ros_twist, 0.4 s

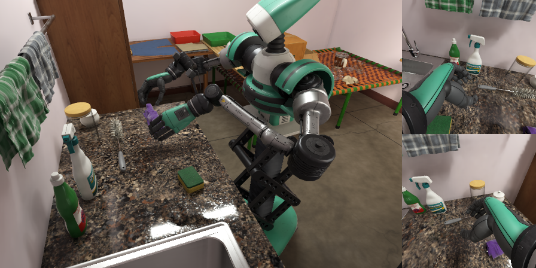R 519 -85 348, 39 57 -72, 88 -46 12, 44, tips 15 18 124, 21 76 125, 4 77 125, -13 77 122, -27 79 109. L 520 107 347, 40 -56 -72, -87 -48 -11, 44, tips 15 -18 125, 21 -77 125, 4 -76 125, -13 -77 122, -27 -79 109. Base. Camera 626 851 826, -27 -78 -57, -94 33 -1

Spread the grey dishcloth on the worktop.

right_twist: {linear: {x: 0.034, y: -0.002, z: 0.037}, angular: {x: 0.42, y: 0.09, z: -0.45}}
right_gripper: {position: 0.044}
right_thumb: {thumb_x: 0.000, thumb_y: 0.000, thumb_z: 0.000}
right_index: {index_x: 0.000, index_y: 0.000, index_z: 0.000}
right_middle: {middle_x: 0.000, middle_y: 0.000, middle_z: 0.000}
right_ring: {ring_x: 0.000, ring_y: 0.000, ring_z: 0.000}
right_little: {little_x: 0.000, little_y: 0.000, little_z: 0.000}
left_twist: {linear: {x: 0.034, y: 0.013, z: 0.035}, angular: {x: -0.43, y: 0.10, z: 0.46}}
left_gripper: {position: 0.044}
left_thumb: {thumb_x: 0.000, thumb_y: 0.000, thumb_z: 0.000}
left_index: {index_x: 0.000, index_y: 0.000, index_z: 0.000}
left_middle: {middle_x: 0.000, middle_y: 0.000, middle_z: 0.000}
left_ring: {ring_x: 0.000, ring_y: 0.000, ring_z: 0.000}
left_little: {little_x: 0.000, little_y: 0.000, little_z: 0.000}
cmd_vel: {linear: {x: 0.000, y: 0.000}, angular: {z: 0.000}}
